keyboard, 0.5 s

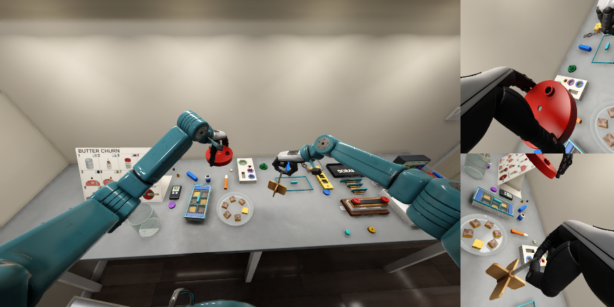R 221 498 459, -6 100 4, -81 -7 58, 0, tips 17 35 106, 19 52 108, 6 45 65. L -45 409 482, 1 100 7, -42 6 -90, 96, tips 15 16 122, 21 -107 124, 4 -105 125. Base. Head 8 40. Camera 751, 0 65 76, 100 0 0

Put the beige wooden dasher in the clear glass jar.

L> x4 B 8 157 -2.1
